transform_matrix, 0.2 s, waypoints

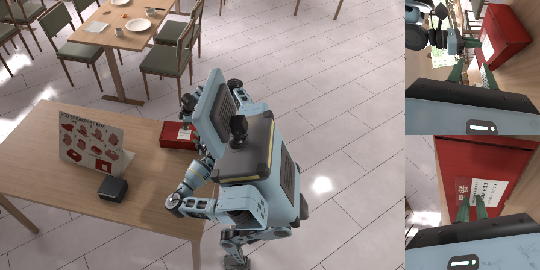R 469 -336 105, 14 7 -99, -42 91 0, 15. L 370 -212 176, 66 -70 -28, -2 36 -93, 40. Base. Camera 95 809 1410, 15 -64 -76, -98 -22 0
right matrix: -0.894 -0.424 0.145 0.469 -0.418 0.906 0.073 -0.336 -0.162 0.005 -0.987 0.105; gripper: 0.015
left matrix: -0.754 -0.020 0.656 0.370 -0.618 0.361 -0.699 -0.212 -0.223 -0.932 -0.285 0.176; gripper: 0.040
base: 0.000 0.000 0.000

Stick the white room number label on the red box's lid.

right matrix: -0.889 -0.435 0.144 0.467 -0.427 0.900 0.087 -0.320 -0.168 0.016 -0.986 0.094
left matrix: -0.764 -0.019 0.645 0.371 -0.607 0.359 -0.709 -0.213 -0.218 -0.933 -0.286 0.176
